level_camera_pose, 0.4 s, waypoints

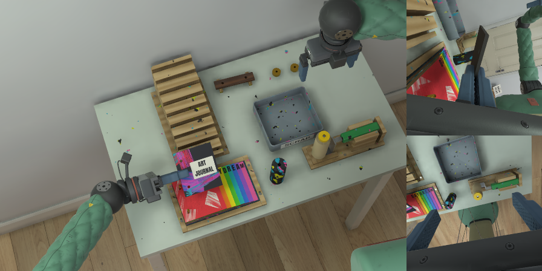R 245 1347 772, 0 100 0, 95 0 30, 110. L -108 1592 604, 94 7 34, 23 -86 -45, 3. Base. Camera 1708, -3 91 41, 100 4 0
R561837443500600500595500530110 L473898401594507534523414455003 B500500500

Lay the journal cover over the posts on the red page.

L472900395594513533519403483000
